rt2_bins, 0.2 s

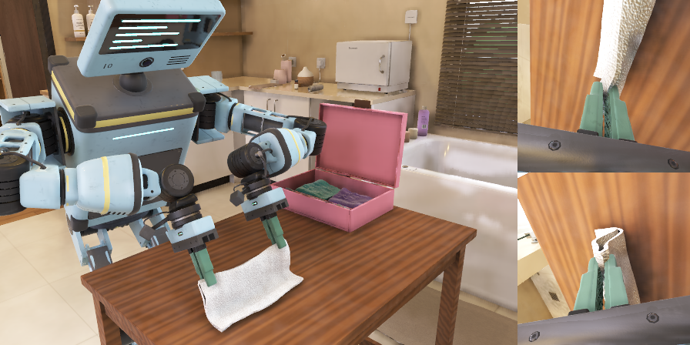R 580 -67 811, 48 4 -88, -87 -9 -48, 5. L 555 140 812, 48 5 -88, -87 -9 -48, 4. Base. Camera 1254 -448 1287, -75 58 -31, 61 79 -3

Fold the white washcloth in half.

0 116 127 117 129 122 128 255 116 127 117 128 122 128 255 128 128 128
